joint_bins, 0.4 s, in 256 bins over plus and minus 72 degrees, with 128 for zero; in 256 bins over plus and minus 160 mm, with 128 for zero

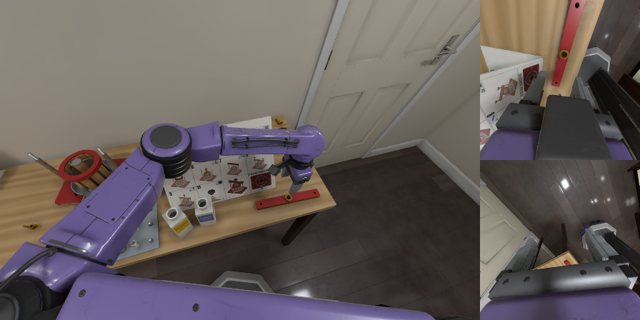R joints 147 68 29 54 -32 -117 -71, 450 -670 353, 0 0 -100, -100 6 0, 94. L joints 87 -8 79 67 -59 -95 35, 463 -131 143, -1 1 -100, -93 -36 0, 56. Torso joints 800. Base. Head 6 54. Camera 123 6 726, 58 6 -81, 10 -100 0

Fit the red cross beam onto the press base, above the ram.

128 128 128 128 127 129 128 255 116 120 123 112 119 137 117 152 130 128 128 128 128 128
